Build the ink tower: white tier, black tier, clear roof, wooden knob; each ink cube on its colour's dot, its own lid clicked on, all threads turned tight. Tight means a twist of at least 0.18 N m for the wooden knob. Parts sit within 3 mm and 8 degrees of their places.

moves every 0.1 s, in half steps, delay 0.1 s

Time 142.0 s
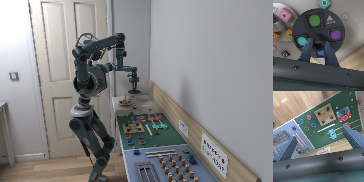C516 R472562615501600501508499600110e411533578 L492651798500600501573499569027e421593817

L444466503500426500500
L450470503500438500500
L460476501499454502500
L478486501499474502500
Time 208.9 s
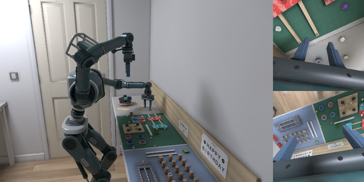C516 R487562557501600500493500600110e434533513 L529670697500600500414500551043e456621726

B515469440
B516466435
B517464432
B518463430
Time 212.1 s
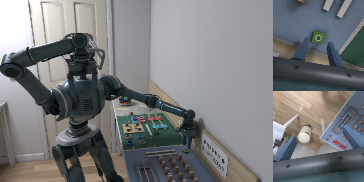C516 R445562460501600500557499582110e374533459 L581679541500600500465500594043e528621595

L500542500
L500530500
L500514500
hold
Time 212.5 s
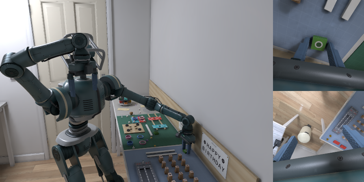C516 R445562460501600500557499582110e374533459 L581686541500600500465500594043e527623593

L500500500
hold
L500500500500500500460
L500500500500500500460
L500500500500500500460
L500500500500500500467
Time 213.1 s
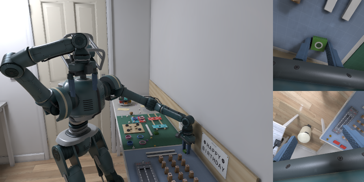C516 R445562460501600500557499582110e374533459 L581686541501600500465500594032e527623593

L500494500
L498470504
L493444510
L476436542e507482574
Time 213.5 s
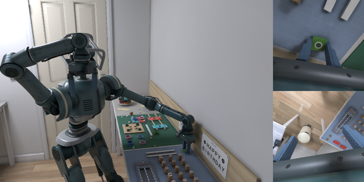C516 R445562460501600500557499582110e374533459 L581682542501600500465500594031e528622597

L456442575499502502500e501482611
L442466601
L433486610499502502500
L433498612
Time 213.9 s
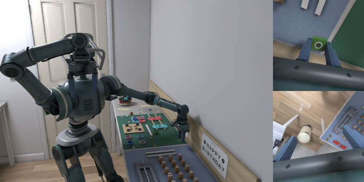C516 R445562460501600500557499582110e374533459 L571672559501600500466501594031e525619624

L433500612501504503500
L433500612
L433500612
L433502612500502500500
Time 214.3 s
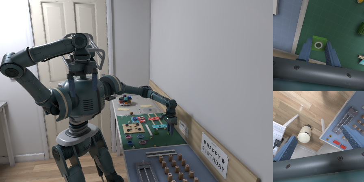C516 R445562460501600500557499582110e374533459 L556672583501600500468500595031e513609649

L438506606
L451516581501502503500
L469522552501502503500
L484516526
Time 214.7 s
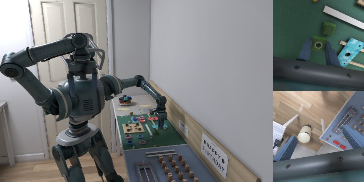C516 R445562460501600500557499582110e374533459 L545674601501600500469500595031e504595660

L496506509
hold
hold
L488508497
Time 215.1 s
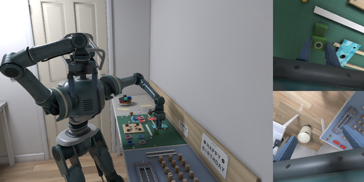C516 R445562460501600500557499582110e374533459 L543676605500600500470500595031e503592661

L477516494
L477522494
L485522495498502499500
L490520498
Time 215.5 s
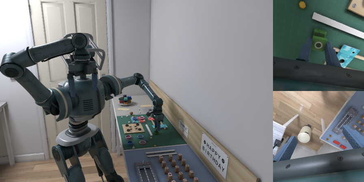C516 R445562460501600500557499582110e374533459 L539680604500600500470500595031e503593661

L496516498
L500516500
L500518500
L500512500
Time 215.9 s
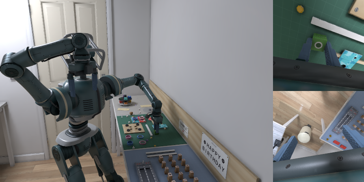C516 R445562460501600500557499582110e374533459 L538683603500600500470500596031e503594661

L500510500
hold
hold
L500518500
L500526500
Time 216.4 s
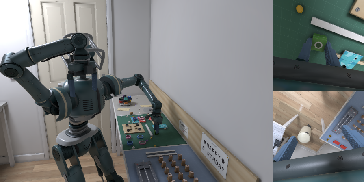C516 R445562460501600500557499582110e374533459 L538683603501600500471500596031e503594661

L500530500
L500532500
hold
L500526500
L502494501498508499500
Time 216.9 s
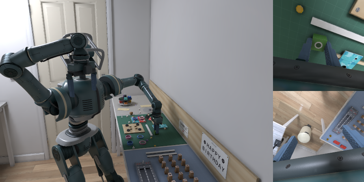C516 R444562460501600500557499582110e374533459 L538684603501600500470500596031e503595660

L504456502497520497500
L514416509495538491500
L521404521492554490500e459434523
L537416535488562488500
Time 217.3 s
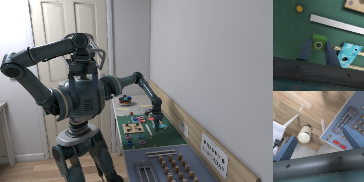C516 R445562460501600500557499582110e374533459 L540672605505600497491504600031e498584664

L548430549487564490500
L553440558486566491500
L553448558486562491500
L543460549489550495500
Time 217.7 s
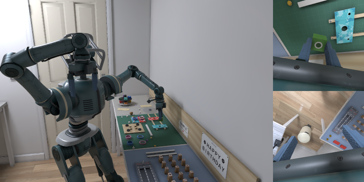C516 R445562460501600500557499582110e374533459 L550657616508598483538513591031e489576667

L531472537493536497500
L518484519496520498500
hold
hold
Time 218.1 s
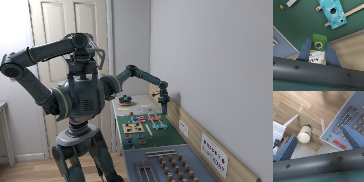C516 R445562460501600500557499582110e374533459 L556651622505597476558517580031e489576667

hold
hold
B500501501
B499503506
B498507516
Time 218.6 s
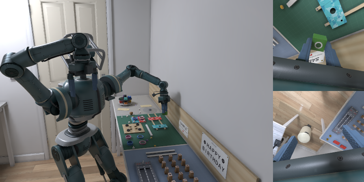C516 R445562460501600500557499582110e375533459 L556651622505597476558516580031e488576668

B496511527
B494516538
B492521548
B491525557
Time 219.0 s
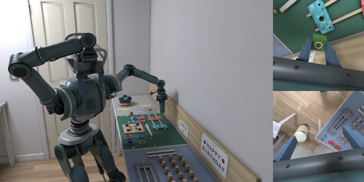C516 R454562467501600500551499586110e383533461 L552651637507597477552516584031e482576678

B489527565
B488529570
B488531574
B487533577
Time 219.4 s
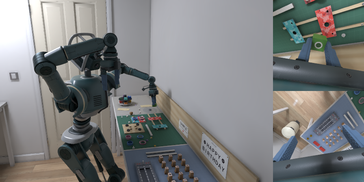C516 R475562493501600500531499595110e411533473 L534651680512597479532516593031e453576707

B487533578
B487532577
B487531575
B488530571
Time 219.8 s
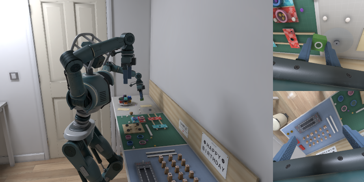C516 R490562521501600500510500599110e429533485 L509652716516597482512517598031e428576723

B489527565
L500500500 B491524557
B493520548
B494516539
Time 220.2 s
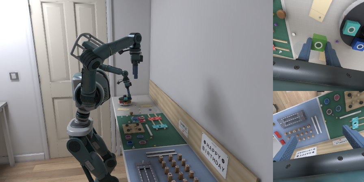C516 R499562550501600500490500600110e446533503 L478652745520597485492517598031e398576736

B495512529
B497508517
hold
hold
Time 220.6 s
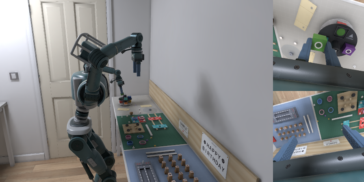C516 R501562564501600500481500598110e452533512 L462652756521597487483517597031e383576739

hold
hold
hold
hold
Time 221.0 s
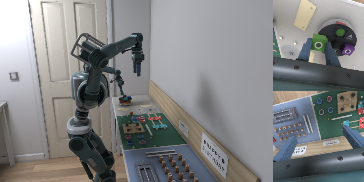C516 R501562563501600501481499598110e452533512 L463652756521597487483516597031e383576739

hold
L497502521506500507500
L493506543510500516500
L492516556512500521500
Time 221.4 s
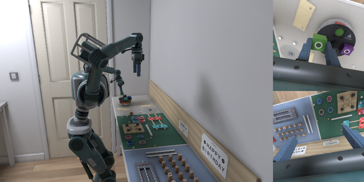C516 R501562563501600501481499598110e452533512 L462652759517598490483513598031e385578741

L491524558513500524500
L492530540513500519500
L495534520509500513500
L498522508506500507500
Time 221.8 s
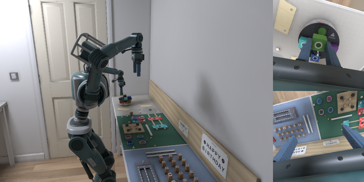C516 R501562564501600501481499598110e452533512 L460657769502600498482502598031e392584743

hold
hold
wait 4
L501500498
hold
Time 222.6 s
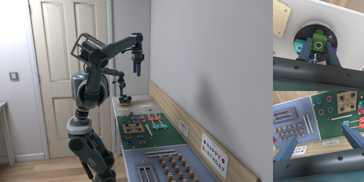C516 R501562564501600501481499598110e452533512 L460659769500600500482500598031e392585744

hold
hold
L494520499500502500500
L489538499
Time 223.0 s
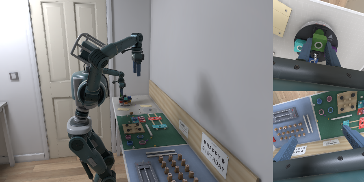C516 R501562564501600501481499598110e452533512 L460660769500600500482500598031e392585744

L491534500
L496520500
L500514500
L500512500
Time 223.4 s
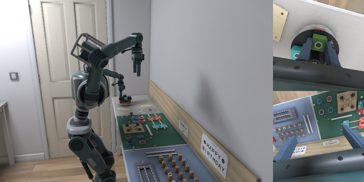C516 R501562564501600501481499598110e452533512 L459666769500600500482500598031e393586744

hold
hold
hold
L500502500500500500512
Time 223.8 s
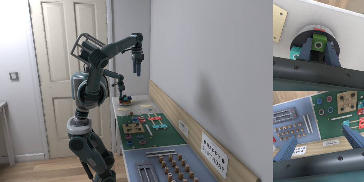C516 R501562564501600501481499598110e452533512 L459667769500600500482500598031e393586744

hold
hold
hold
L500494500
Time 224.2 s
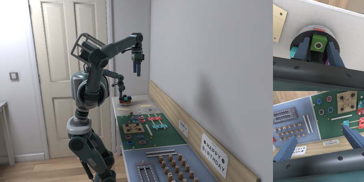C516 R501562564501600501481499598110e452533512 L459667769500600500482500598043e393586744

L503474499
L504450495
L519440478
L537446453
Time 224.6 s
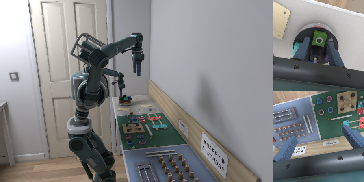C516 R501562564501600501481499598110e452533512 L460660768500600500482500598043e392584743

L558476432
L574506422
L586526425
L593530433
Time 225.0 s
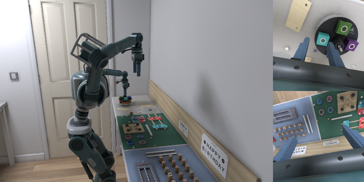C516 R501562564501600501481499598110e452533512 L473656754500600500483500598043e397591745

L599530443
L603530449e601576483
L605530454e605560474
L606528457500498500500
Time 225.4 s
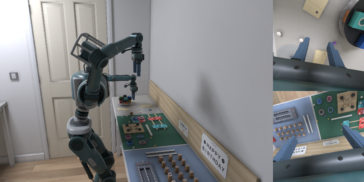C516 R501562564501600501481499598110e452533512 L498663741500600500483500598043e423612742

L607530459
L608530462
L606530466
L602526470
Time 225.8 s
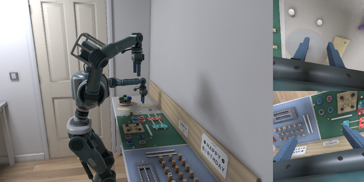C516 R501562564501600501481499598110e452533512 L522669732499600500482500598043e447620731

L582522476
L554516483
L527508495
L509502500
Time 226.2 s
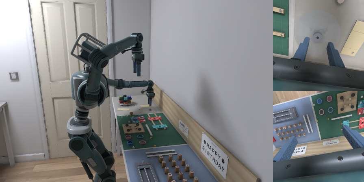C516 R501562564501600501481499598110e452533512 L534673728499600500482500598043e459619722

hold
hold
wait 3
L499502502
hold
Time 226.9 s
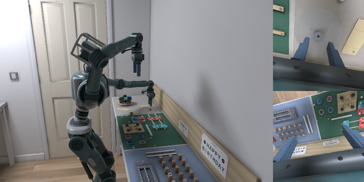C516 R501562564501600501481499598110e452533512 L535673728500600500482500598043e460619721

hold
hold
L501518498
L501538498
L501548498
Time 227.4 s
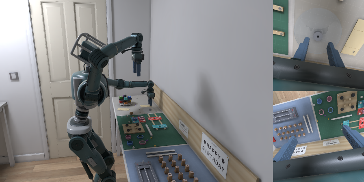C516 R501562564501600501481499598110e452533512 L535674728500600500482500598043e460620721

L502546501
L500538500
L500528500
hold
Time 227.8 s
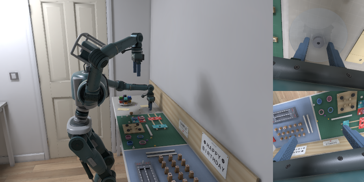C516 R501562564501600501481499598110e452533512 L535684728500600500482500598043e460623718

L500504500
hold
hold
L500498500500500500460
L500498500500500500460
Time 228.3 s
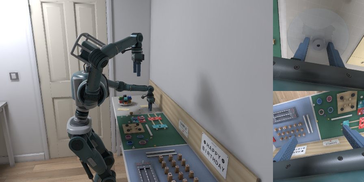C516 R501562564501600501481499598110e452533512 L535686728500600500482500598043e461623718

L500500500500500500462
hold
L500496500
L498474499
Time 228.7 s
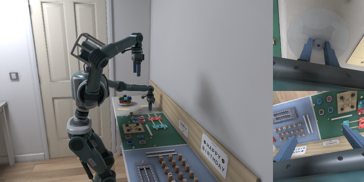C516 R501562564501600501481499598110e452533512 L535686728500600500482500598027e461623718

L493446506
L472426522e467474547
L448420540
L426430556
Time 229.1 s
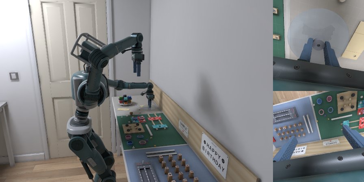C516 R501562563501600501481499598110e452533512 L532676730500600500482500598027e457620723

L415444564
L409454568
L409456568
L409458568
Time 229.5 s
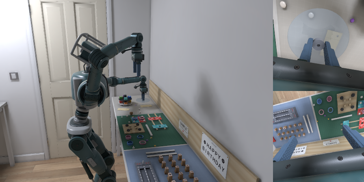C516 R501562564501600501481499598110e452533512 L515663743500600500482500598027e440616736

L408458570
L408458570
L409458568
L410468566
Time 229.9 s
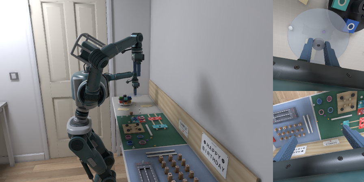C516 R501562564501600501481499598110e452533512 L494654758500600500482500598027e421608744

L416480562
L439504546
L466524526
L486522511
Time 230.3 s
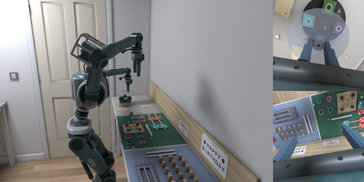C516 R501562564501600501481499598110e452533512 L477650771500600500482500598027e406599746

hold
hold
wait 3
L501500498
hold
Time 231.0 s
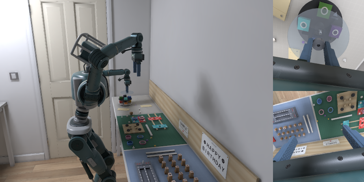C516 R501562564501600501481499598110e452533512 L475653772500600500482500598027e405599746

hold
hold
L490500498
L480500495
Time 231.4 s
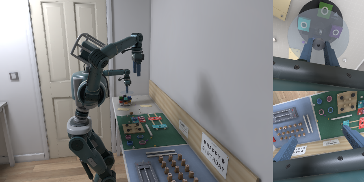C516 R501562564501600501481499598110e452533512 L475653772500600500482500598027e405599746

L476502495
L479504497
L489506499
L496508500
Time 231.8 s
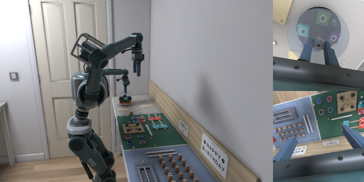C516 R501562564501600501481499598110e452533512 L471654771500600500482500598027e400595745

L500510500
L500510500
hold
L500502500
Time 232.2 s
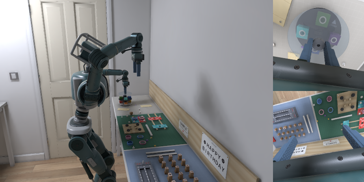C516 R501562564501600501481499598110e452533512 L470656771500600500482500598027e400594745

hold
hold
L500514500
L500526500
L500520500
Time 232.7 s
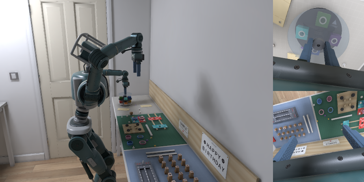C516 R501562564501600501481499598110e452533512 L470658771500600500482500598027e400595745

hold
hold
L500500500500500500516
hold
hold
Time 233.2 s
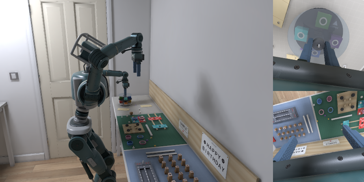C516 R501562564501600501481499598110e452533512 L470659771500600500482500598034e400595745

hold
L501496498
L501482498
L502468492501496498500
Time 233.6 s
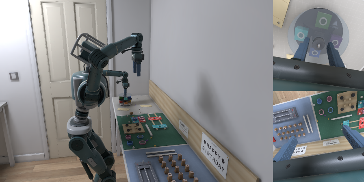C516 R501562564501600501481499598110e452533512 L470659771500600500482500598043e400595745

L508474464501484498500
L516490432500470500500
L524504405499460502500
L529512390500454500500
